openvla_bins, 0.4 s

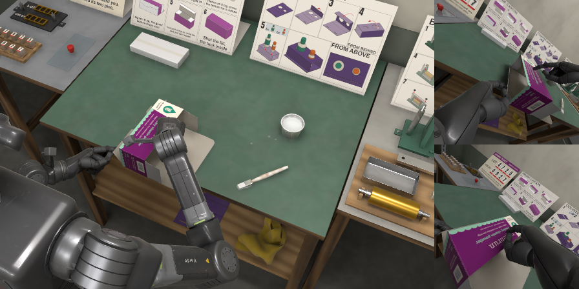R -154 -6 1353, -12 45 89, -1 -89 45, 0, tips 32 78 95, 28 110 121, 5 40 64, -10 38 59, -22 37 54. L -305 71 1372, 91 36 20, -12 70 -70, 0, tips 33 -78 94, 29 -110 121, 5 -40 64, -10 -38 59, -22 -37 54. Base. Camera 1976, 1 -59 -81

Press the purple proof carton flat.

128 128 128 128 128 128 0 128 128 128 128 128 128 128 128 128 128 128 128 128 128 128 137 114 130 119 124 171 0 128 128 128 128 129 129 128 128 128 128 128 128 128 128 128 128 128 128
